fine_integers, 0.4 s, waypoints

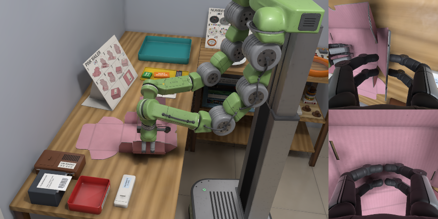R 493 -9 -2, 3 15 -99, 1 99 15, 1, tips 18 -8 127, 18 9 129, -18 10 130, -18 -8 128. L 483 182 90, 0 -26 -96, 3 96 -26, 18, tips 19 17 131, 18 -17 130, -18 -17 131, -18 17 131. Base. Camera 454 1321 1070, -2 -82 -57, -100 1 3
49269,-912,-171,264,31004,2316,67,1850,-755,12668,1842,912,12891,-1842,1010,12989,-1842,-818,12760,48266,18249,8988,472,31086,-4188,1813,1862,1731,13092,1842,-1681,13029,-1842,-1676,13053,-1842,1740,13097,0,0,0

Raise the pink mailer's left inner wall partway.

48620,-906,-2091,229,31134,2695,457,1850,-1030,13059,1842,1022,12997,-1842,1023,12984,-1842,-1017,13060,48248,10882,11561,415,31202,-3603,1832,1860,1679,13079,1842,-1709,13101,-1842,-1709,13091,-1842,1674,13065,2,-5,1
